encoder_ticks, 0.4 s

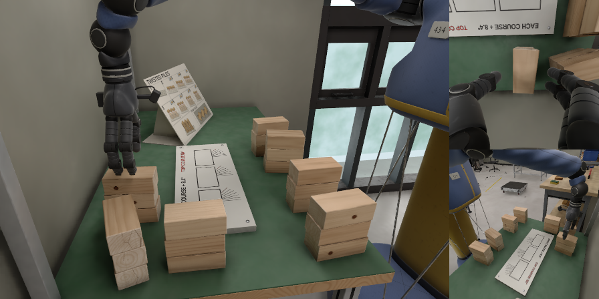R joints 106 11 -127 62 -67 29 67, 982 -108 182, -1 0 -100, 26 97 0, 90, tips 0 -57 177, 15 55 178, -15 55 178. Torso joints 645. Base. Camera 961 539 486, -29 -86 -43, -95 32 0
3254,2176,607,2757,1284,2376,2810,90,0,-57,177,15,55,178,-15,55,178,645,0,0,2048

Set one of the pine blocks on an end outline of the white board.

3233,2174,608,2748,1295,2363,2810,76,0,-49,177,15,48,178,-15,48,178,645,0,0,2048
